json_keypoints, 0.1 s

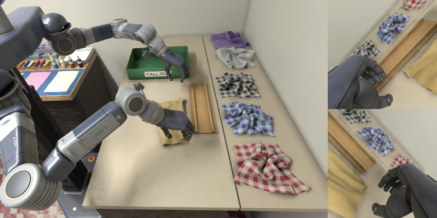R 592 -191 86, 6 2 -100, 97 25 7, 34, tips 15 22 125, 21 72 125, 4 71 125, -12 72 121, -27 74 109. L 594 131 87, 7 -2 -100, -97 25 -7, 34, tips 15 -22 124, 21 -71 126, 4 -71 125, -12 -72 122, -27 -74 109. Base. Camera 602 -637 641, -7 71 -70, 100 4 -7
{"right": {"points": [584.8, -192.7, 205.7, 566.2, -197.5, 84.2, 618.7, -183.7, 87.8], "thumb": [15.0, 22.0, 124.5], "index": [21.1, 71.5, 125.2], "middle": [4.1, 71.3, 125.2], "ring": [-12.4, 71.6, 121.4], "little": [-27.2, 73.8, 109.5]}, "left": {"points": [585.6, 133.2, 206.8, 567.5, 137.9, 85.2, 619.8, 124.4, 89.0], "thumb": [15.2, -22.2, 124.5], "index": [21.2, -71.4, 125.7], "middle": [3.5, -71.4, 125.4], "ring": [-12.3, -72.0, 122.1], "little": [-27.5, -73.7, 108.9]}, "base": [0.0, 0.0, 0.000]}

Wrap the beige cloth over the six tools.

{"right": {"points": [594.3, -175.9, 193.0, 573.9, -181.2, 71.8, 626.5, -167.4, 74.5], "thumb": [15.2, 21.9, 124.5], "index": [21.1, 71.6, 125.1], "middle": [4.1, 71.4, 125.2], "ring": [-12.4, 71.7, 121.4], "little": [-27.1, 74.0, 109.5]}, "left": {"points": [594.4, 112.6, 194.2, 573.9, 118.0, 73.0, 626.5, 104.9, 75.7], "thumb": [15.3, -22.1, 124.5], "index": [21.2, -71.5, 125.7], "middle": [3.6, -71.5, 125.3], "ring": [-12.2, -72.1, 122.0], "little": [-27.5, -73.9, 108.9]}, "base": [-0.2, -0.2, 0.000]}
